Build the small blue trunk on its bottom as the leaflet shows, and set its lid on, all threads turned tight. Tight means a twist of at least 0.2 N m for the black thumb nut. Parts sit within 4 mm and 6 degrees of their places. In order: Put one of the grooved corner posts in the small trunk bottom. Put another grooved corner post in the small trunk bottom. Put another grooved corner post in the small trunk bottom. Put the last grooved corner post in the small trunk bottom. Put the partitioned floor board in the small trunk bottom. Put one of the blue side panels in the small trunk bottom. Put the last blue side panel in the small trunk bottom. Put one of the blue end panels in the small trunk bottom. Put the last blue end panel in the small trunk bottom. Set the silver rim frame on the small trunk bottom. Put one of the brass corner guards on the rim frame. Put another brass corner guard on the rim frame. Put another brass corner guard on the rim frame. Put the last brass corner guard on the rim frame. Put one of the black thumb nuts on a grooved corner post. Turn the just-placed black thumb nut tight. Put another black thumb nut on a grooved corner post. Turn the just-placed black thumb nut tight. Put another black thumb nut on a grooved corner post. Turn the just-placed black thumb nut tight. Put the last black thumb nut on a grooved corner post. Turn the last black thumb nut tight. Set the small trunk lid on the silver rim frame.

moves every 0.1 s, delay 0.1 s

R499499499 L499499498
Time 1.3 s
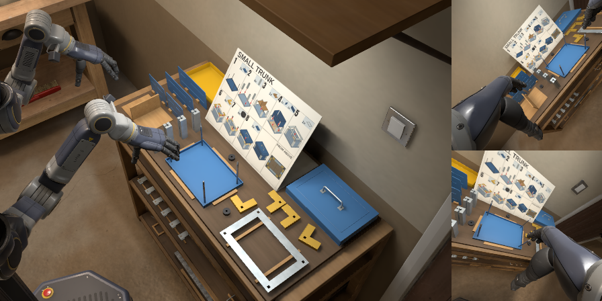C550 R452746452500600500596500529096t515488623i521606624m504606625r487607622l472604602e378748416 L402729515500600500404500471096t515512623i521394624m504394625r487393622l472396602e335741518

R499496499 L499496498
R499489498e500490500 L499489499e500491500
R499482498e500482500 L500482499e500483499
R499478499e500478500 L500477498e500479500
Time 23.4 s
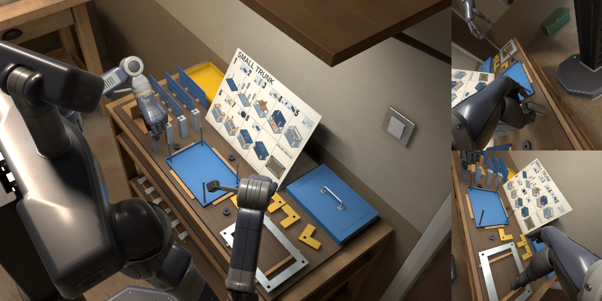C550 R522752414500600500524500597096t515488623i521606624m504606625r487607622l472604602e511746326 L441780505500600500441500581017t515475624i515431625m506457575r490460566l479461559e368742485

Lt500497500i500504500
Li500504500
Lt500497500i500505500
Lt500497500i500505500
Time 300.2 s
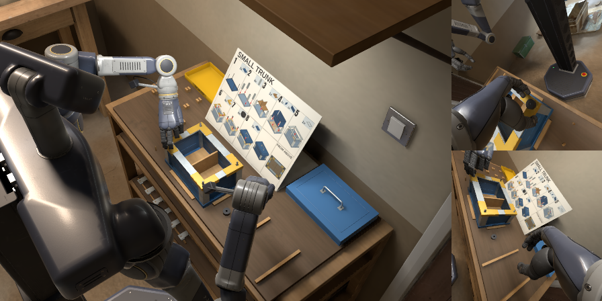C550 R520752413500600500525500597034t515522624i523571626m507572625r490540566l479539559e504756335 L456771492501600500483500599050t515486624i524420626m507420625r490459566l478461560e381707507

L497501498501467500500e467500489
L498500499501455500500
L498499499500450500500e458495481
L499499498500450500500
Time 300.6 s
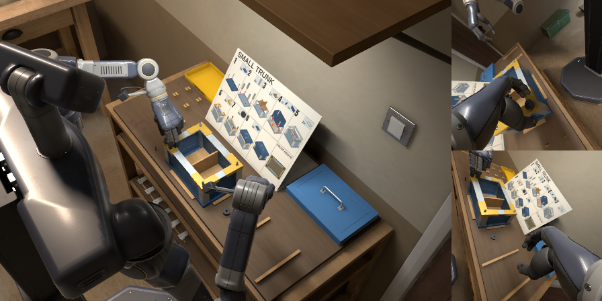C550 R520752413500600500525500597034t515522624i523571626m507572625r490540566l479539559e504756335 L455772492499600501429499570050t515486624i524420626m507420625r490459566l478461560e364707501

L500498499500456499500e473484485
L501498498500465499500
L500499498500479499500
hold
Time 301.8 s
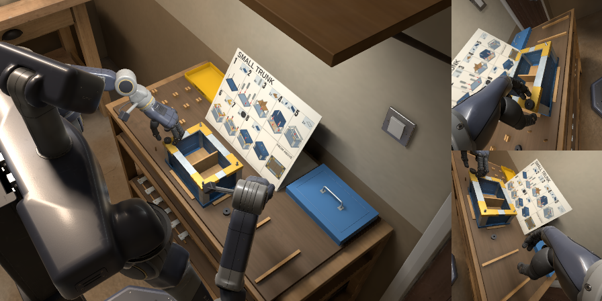C550 R520752413500600500525500597034t515522624i523571626m507572625r490540566l479539559e504756335 L455772492500600501403500523036t515480625i524429626m506428625r490459566l478461560e355700496

Lt500496500i500507500m500505500
Lt500495500i500507500m500505500
Lt500495500i500507500m500505500
Lt500495500i499502499m500505500
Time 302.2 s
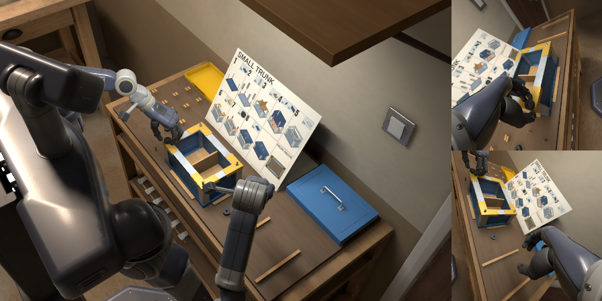C550 R520752413500600500525500597034t515522624i523571626m507572625r490540566l479539559e504756335 L455772491500600500403500523025t515474625i525436626m506434625r490459566l478461560e355700496

Lt500495500i499501499m500505500
Lt500495500m500505500
Lt500495500m500501500
Lt500494498i499504499m500504498
Lt501481493i498511496m499510495r500500498l501499498
Lt503470487i497517494m499516492r500500497
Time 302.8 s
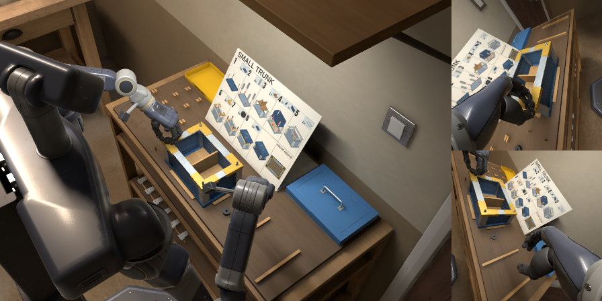C550 R520752413500600500525500597034t515522624i523571626m507572625r490540566l479539559e504756335 L455772491500600501403500523017t515469624i524436625m506437625r490459565l479461559e355700496

L499499499500501500500t504467485i497519493m499518491l501499497
L499499499500508500500t503471488i498517494m499515493r500500497l501500497
L500499500500516500500t502478492i498513496m500512495r500500497
L500499501500526500500l500500498
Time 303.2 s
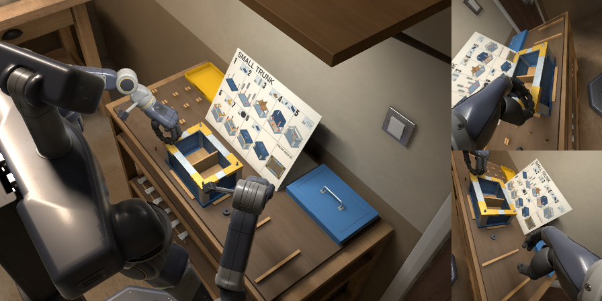C550 R520752413500600500525500597034t515522624i523571626m507572625r490540566l479539559e504756335 L455772492500600500405500532014t516467624i524437625m505439625r490459562l479460556e355702496

L500499501500533500500r500500497l500500498e521512512
L501499501500536500500t498475490i498516495m500512495l500500498
L501499501500536500500t495472488i497519493m499512494r500499497l500499498
L501499500500531500500t492469486i497521492m499512494l500499498e529503514
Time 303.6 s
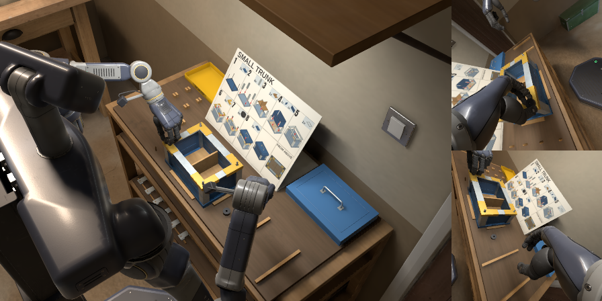C550 R520752413500600500525500597034t515522624i523571626m507572625r490540566l479539559e504756335 L456772492500600500436500577012t526466624i524435626m506442624r490459559l479460553e367708502

L501499500500524500500t489470486r499499498l500499498
L501499500501513500500t486471486m501510495r499499498
L500499501501505500500t484472486i498522491l500499499
L500498501
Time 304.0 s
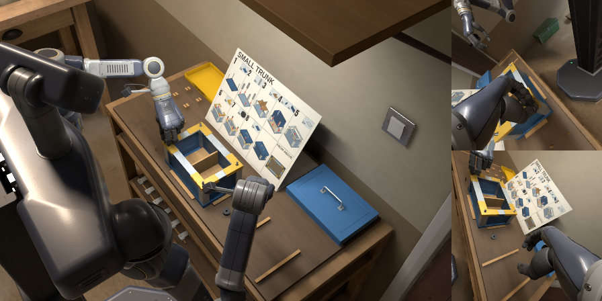C550 R520752413500600500525500597034t515522624i523571626m507572625r490540566l479539559e504756335 L456772492500600500455500589010t528465623i523435626m505443624r490458556l478459551e373708505

Lt482472486m500509495r500499499
L499500499500500500500t480472486
hold
hold
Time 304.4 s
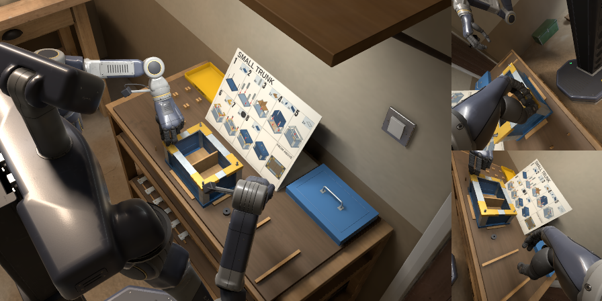C550 R520752413500600500525500597034t515522624i523571626m507572625r490540566l479539559e504756335 L455772492500600499455501589010t525465623i525438625m505441624r490457556l478458551e373709504

L502499501i496517494m501513494
hold
Lt489481492i498511496m501509496
L502499502t496496499i500503499m500502499
L502498502t500501500i500499500m499499500
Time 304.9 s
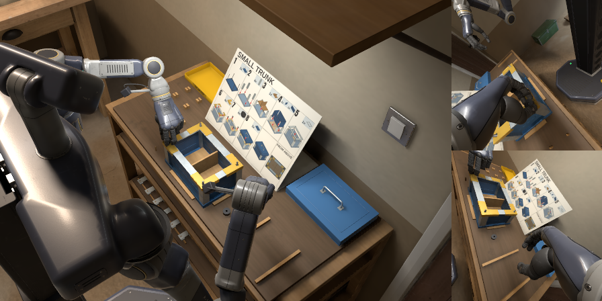C550 R520752413500600500525500597034t515522624i523571626m507572625r490540566l479539559e504756335 L455772492500600499455501590011t525465623i525438625m505440625r490457556l478458551e373709505

L502498502t499502500i500498500m499498500
Lt498503500i499498500m499497500
Lt497506500i499497499m500495500r500500501l500500501
L501499500501499500500t493511500i499494499m501492500r500501504
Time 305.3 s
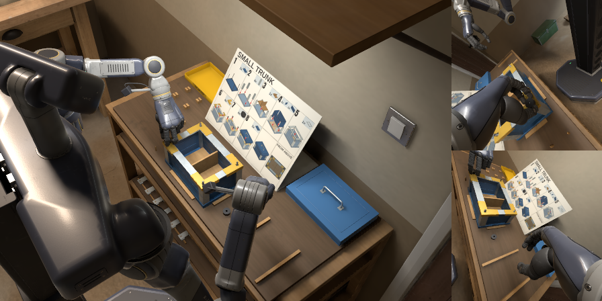C550 R520752413500600500525500597034t515522624i523571626m507572625r490540566l479539559e504756335 L456772492500600499456501590017t526468623i526433626m504438625r490457556l478458551e373709505

Lt492509501i498493499m502493500l501502505
L499500499t493506501r500502507l500501503
Lt496502501i499500501r500500504l501502506
Lt497500500r500500503
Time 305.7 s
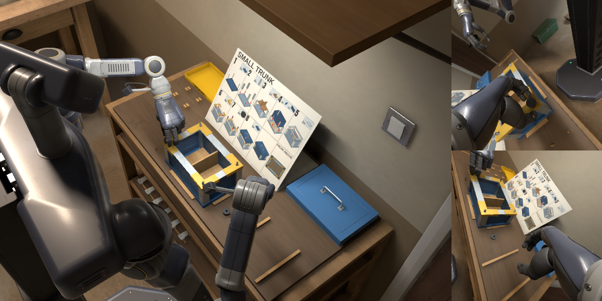C550 R520752413500600500525500597034t515522624i523571626m507572625r490540566l479539559e504756335 L456772493500600500455500589035t517478624i524426625m506430625r490459562l478460555e373708505

Li500503500m500499500r500500502
L499499498500497500500r500500502l500500502
L497498496500489500500
L495498495501479500500r500500501e477499490
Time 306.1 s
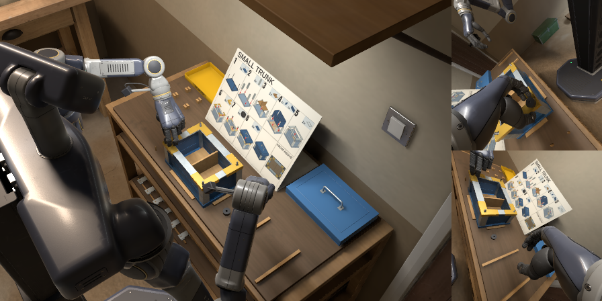C550 R520752413500600500525500597034t515522624i523571626m507572625r490540566l479539559e504756335 L456772492500600500452500587034t515478624i524429625m506429625r490459565l479461559e371709504

L496499496501467500500r500501501e470495486
L498499497500459500500e469491484
L499499499500457500500
L500500499500459500500e479480489
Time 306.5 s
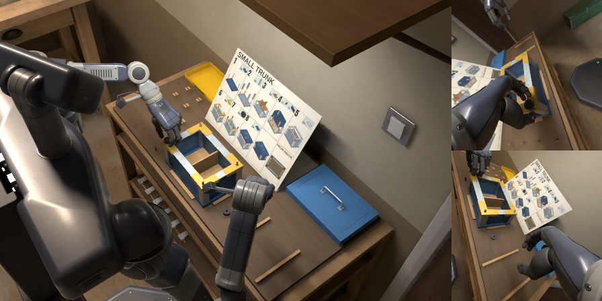C550 R520752413500600500525500597034t515522624i523571626m507572625r490540566l479539559e504756335 L454771491499600500414499551034t515478624i524429625m506429625r490460566l478461560e358705497

L500500498500465499500
L500499498500474499500
L500499499500487500500e500488501
L500499499500496500500
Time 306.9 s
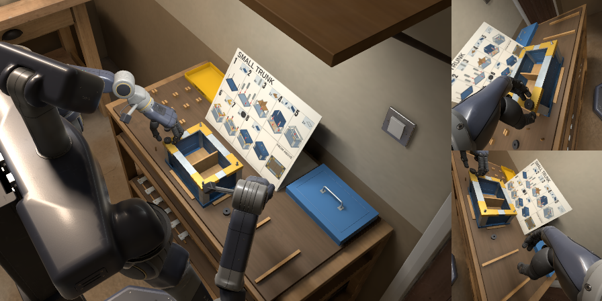C550 R520752413500600500525500597034t515522624i523571626m507572625r490540566l479539559e503756335 L455771491500600500400500509034t515478624i524429625m506429625r490460566l478461560e354698495

hold
hold
L499500499500501500500
Lt500497500i500503500m500503500
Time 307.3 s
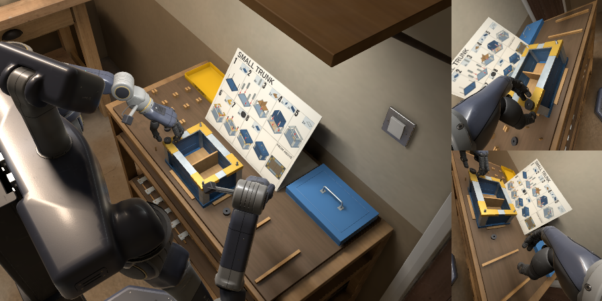C550 R520752413500600500525500597034t515522624i523571626m507572625r490540566l479539559e503756335 L455771491500600500400500506034t515478624i524429625m506429625r490460566l478461560e355697496

Lt500496500i500504500m500504500
Lt500496500
Lt500496500i500504500m500504500
Lt500497500i500504500m500504500
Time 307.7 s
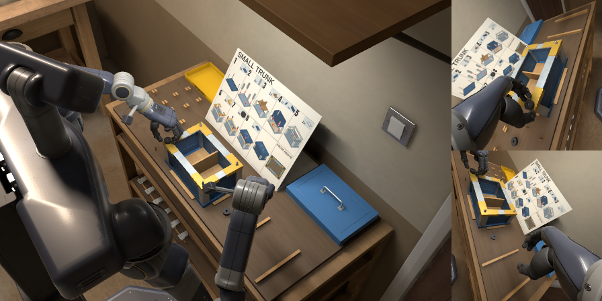C550 R520752413500600500525500597034t515522624i523571626m507572625r490540566l479539559e503756335 L455772491500600500400500507025t515473624i524433625m506433625r490460566l478461560e355697496

L499500499t500497500i500504500m500504500
Lt500496500i500504500m500504500
Li500499500m500504500
Lt500499500m500499500
Lt501486496i499508498m500506497r500500499l501500499
Lt503473489i498515495m500513494r500500497l501500497
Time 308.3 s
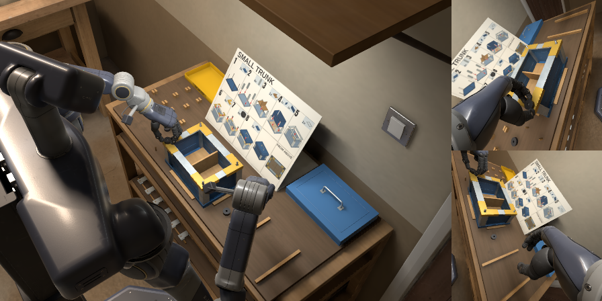C550 R520752413500600500525500597034t515522624i523571626m507572625r490540566l479539559e503756335 L455772491500600500400500507020t515470624i524434625m506436625r490460566l478461560e355697496

Lt502480493i498511497m500511496
L500499499501502499500t502479492i498512496m499511495r500500497
L500499499501508499500t503475490i497514496m499513495r500500497l501500497
L499499501500516500500t503473488i498515495m499514494
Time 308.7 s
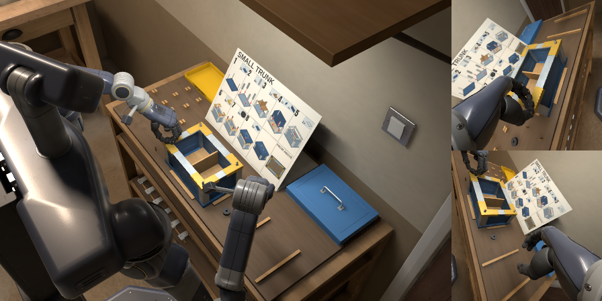C550 R520752413500600500525500597034t515522624i523571626m507572625r490540566l479539559e503756335 L455772491500600500400500508016t515468624i524436625m506437625r490460563l479461557e354697495

L499499502500525501500t503472488i497516495m500515494r500500497
L500499503500533500500t502471487i497518493m500515493r500499497l500500498
L501499503500537500500t500468485i496520492m500517492l500500498
L501499503500536500500t498465482i496523491m500517491r500499498e526511515
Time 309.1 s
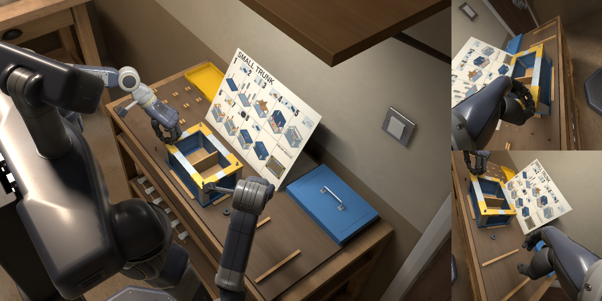C550 R520752413500600500525500597034t515522624i523571626m507572625r490540566l479539559e503756335 L455772492500600500413500549013t522466623i524436625m505440624r490460559l479461554e360706498

L501499503500531500500t495464481i496525490m500517491r500499498l500499498
L501498502501524500500t492465481i497526489
L500498502501513500500t488466482i498528489m500514492
Lt486467481r499499499l500499499
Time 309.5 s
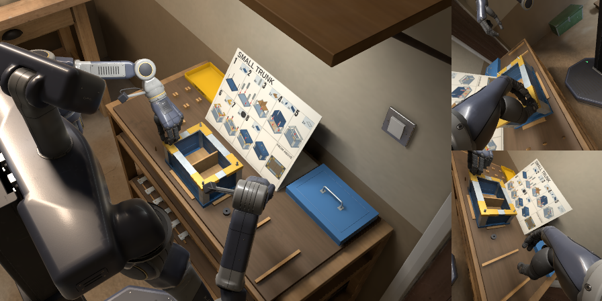C550 R520752413500600500525500597034t515522624i523571626m507572625r490540566l479539559e504756335 L456772493501600500440501580009t530463622i522434626m506443624r490459557l479460552e368708503

L498498501t484467482
Lt482466481i496527489m499512493r499499499
L499499499500500500500
hold
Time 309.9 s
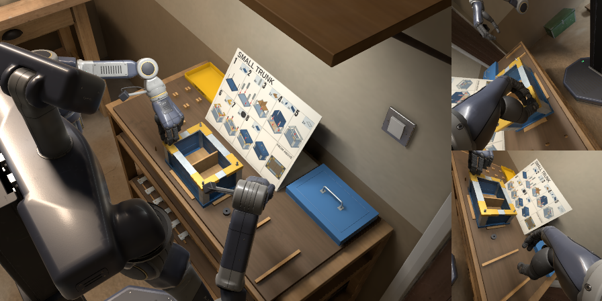C550 R520752413500600500525500597034t515522624i523571626m507572625r490540566l479539559e504756335 L456772493501600499441501580009t530463622i519434626m506444624r490458556l478459551e368709502

Li503530487r500499500l500499500
hold
L500499499500500500500
Li500528488
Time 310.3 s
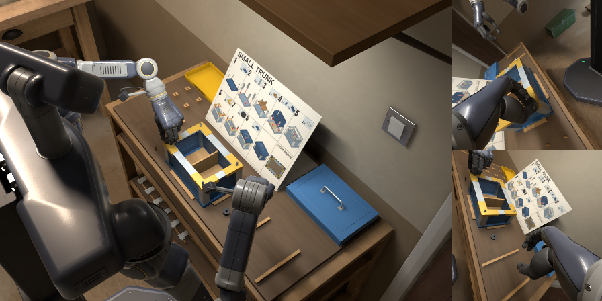C550 R520752413500600500525500597034t515522624i523571626m507572625r490540566l479539559e504756335 L456772493502600499440502580009t529463622i520434626m506444624r490457556l478458551e368709502

hold
hold
Lt485467482i502529488m500510494
L499499500t492483493i502516495m500505497
L498498501501501502500t500501500i501500500m500499500
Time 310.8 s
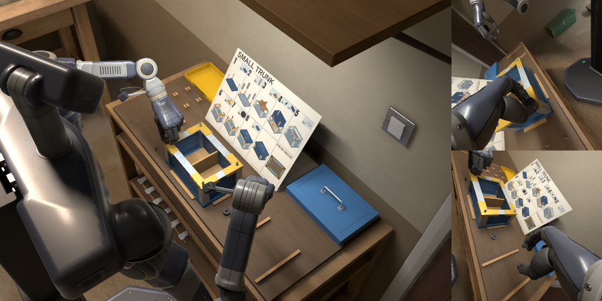C550 R520752413500600500525500597034t515522624i523571626m507572625r490540566l479539559e504756335 L456772493502600499440502580009t529463622i517434625m506444624r490457556l478458551e368709502

L498498502t500502500i501498500m500498500
Lt499503500i499498500m500497500
Lt499504500i499498500m500496500
Lt495512501i500493499m501489500r500502502l500501502
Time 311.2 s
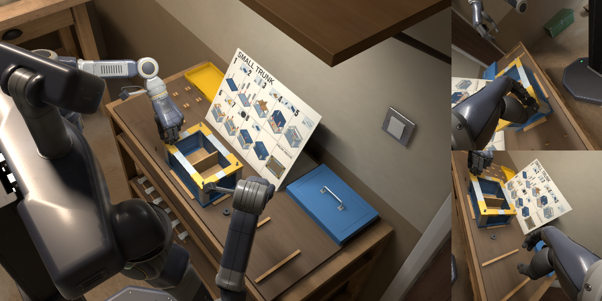C550 R520752413500600500525500597034t515522624i523571626m507572625r490540566l479539559e504756335 L456772493500600500441500581015t530465622i519430626m505441624r490457556l478458551e368708503

L499499499t491511502i502493499m501486501r500503504
Lt489509502i504495499m501486501r500502507l501502506
Lt491504501i503501500m501494501r500501504l501501503
Lt494501500i503506500m500500501r500500503l501502504
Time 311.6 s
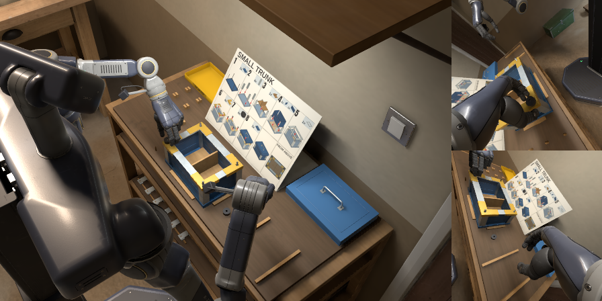C550 R520752413500600500525500597034t515522624i523571626m507572625r490540566l479539559e504756335 L455772494500600500441500581036t522476624i520423625m506428625r490460560l478459554e368708503

Lr500500502l501501503
Lt498500500m500502500
L499499496500496500500r500500502
L498498492500489500500t499501500r500500502l500500501
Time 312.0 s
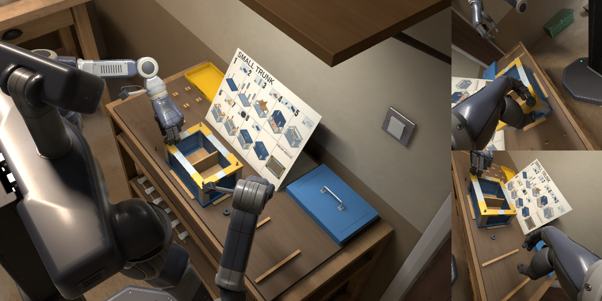C550 R520752413500600500525500597034t515522624i523571626m507572625r490540566l479539559e504756335 L455772493500600500440500580034t516477624i523428625m506428625r490460564l479461558e368708502

L497498492500481500500r500500502l500500501e481496491
L497499496501473500500e478492489
L499499498500472500500e481491490
L500499498500477499500
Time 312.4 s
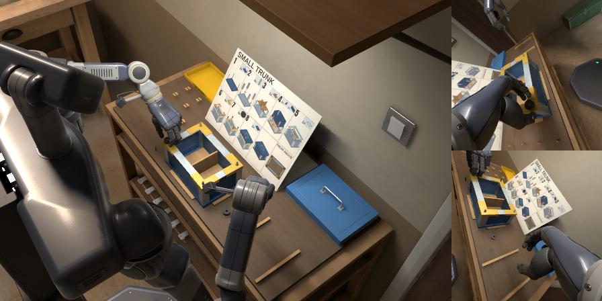C550 R520752413500600500525500597034t515522624i523571626m507572625r490540566l479539559e504756335 L454771491500600500418500557034t515478624i523429625m507428625r490460566l479461559e359705498

L500499499500485500500
L500499499500494500500
hold
hold
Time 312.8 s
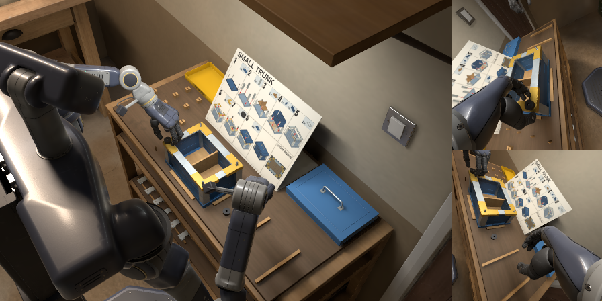C550 R520752413500600500525500597034t515522624i523571626m507572625r490540566l479539559e504756335 L455771491500600500409500541034t515478624i523429625m507428625r490460566l479461559e357704497

L499500499
L499501499
Lt500497500i500503500m500504500
L500501499t500496500i500504500m500505500
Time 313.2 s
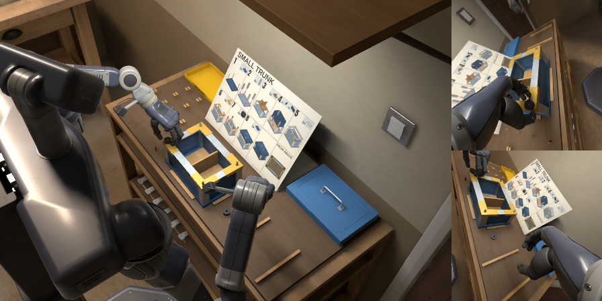C550 R520752413500600500525500597034t515522624i523571626m507572625r490540566l479539559e504756335 L455772491500600500409500541034t515478624i523429625m507428625r490460566l479461559e357704497

Li500504500
L499500499500499500500t500496500i500504500m500505500
L499499499i500504500m500505500
Lt499497500i500504500m500505500
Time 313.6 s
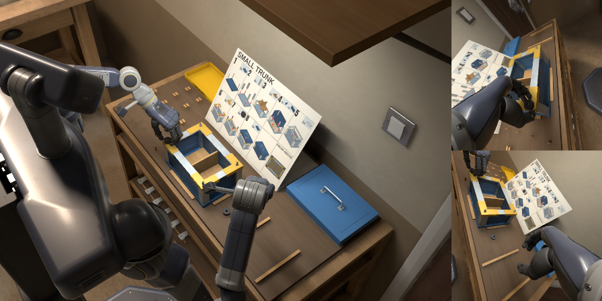C550 R520752413500600500525500597034t515522624i523571626m507572625r490540566l479539559e504756335 L455772491500600500408500540023t516473624i523434625m507435625r490460566l479461559e357704497

Lt499497500i500504500m499500500
Lt500496500i500504500
Lt500496500i500505500
Lt501496499i500502499m500504499
Lt501489497i499506498m500508498r500500497l500499498
Lt502483494i498508496m500510496l501500497
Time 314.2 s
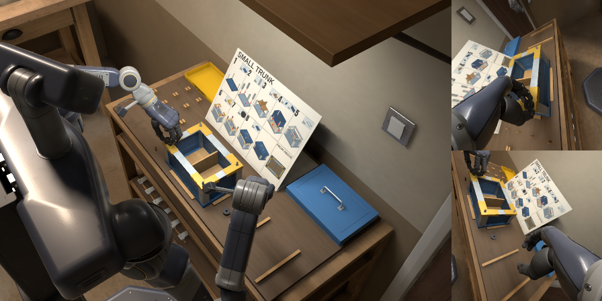C550 R520752413500600500525500597034t515522624i523571626m507572625r490540566l479539559e504756335 L455772491500600500408500540017t515469624i524438625m506436626r490460565l479461559e357704497

L499499500500502500500t502481493i498510496m500511495r500500497
L500499500500508500500t502480493i498510497r500500497l501499498
L500499500501516500500r500500497l501500498
L501499501501525500500l500500498e519506511
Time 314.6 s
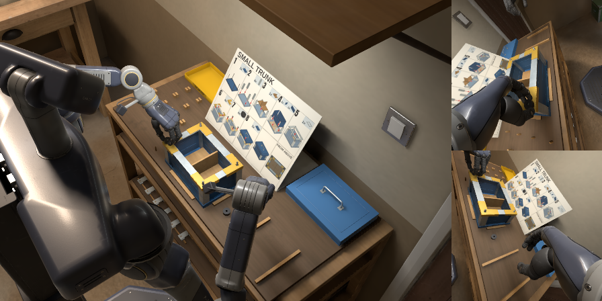C550 R520752413500600500525500597034t515522624i523571626m507572625r490540566l479539559e504756335 L455772491500600500414500552016t517468624i523438625m506437625r490460561l479460556e359706498

L501499501500533500500t499481493i499511496r500500497l500500498
L502499501500536500500t497478492i498514495m500510496l500500498e532505516
L502499501500536500500t495475490i498516494m500510496r500499497l500499498
L502499500500531500500t492473488i498518493m500510495l500499498e531500513
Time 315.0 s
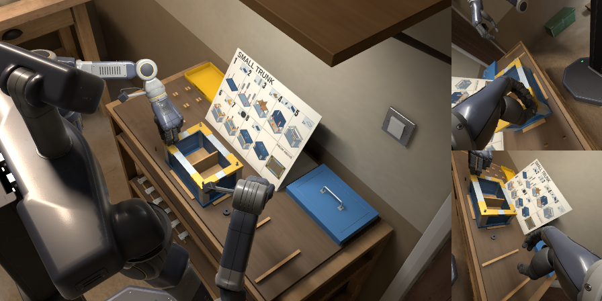C550 R520752413500600500525500597034t515522624i523571626m507572625r490540566l479539559e504756335 L455772492500600500445500584014t524467624i523436626m506440624r490460559l479460553e368708502

L502499500500524500500t490473488i498520493m500509496r500499498
L500499499500514500500m499507497r500499499l500499499
Lt493474488i496521492r500499499l500499499
hold
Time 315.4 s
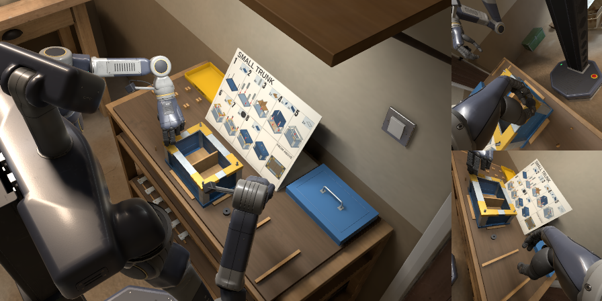C550 R520752413500600500525500597034t515522624i523571626m507572625r490540566l479539559e504756335 L456772492500600500472501596013t521466623i525435626m506442624r490459557l478459552e378708506

hold
Lt496481493i497516495m500505498r500499499
Lt498493498i499505499m500502499r500499500
L501498499t500501500i500499500m500499500r500500501
Lt500502500i500498500m500497500r500501501
Lt499503500i500497500m500496500r500501500
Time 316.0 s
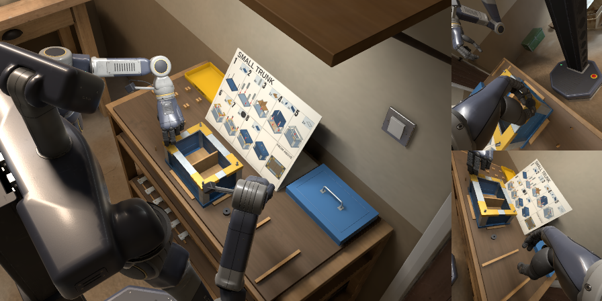C550 R520752413500600500525500597034t515522624i523571626m507572625r490540566l479539559e504756335 L456772492501600500472500596016t521468624i525433626m505441624r490458557l478458551e378708506

Lt499503500i500496500m500495500
Lt497508500i500494499m501491501r500500503l500502504
Lt496508500i500497499m501492501r500501504l500501503
Lt496506501i499500500m501494501l501502506
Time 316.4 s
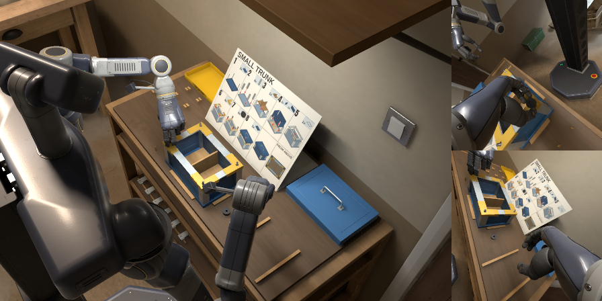C550 R520752413500600500525500597034t515522624i523571626m507572625r490540566l479539559e504756335 L456772492501600500472500596028t519474624i524428626m505433624r490459558l478460553e378708506

Lr500501506
Lt498501500l500500503
Lt499500500l500500502
L499499498500498500500r500500502l500500502
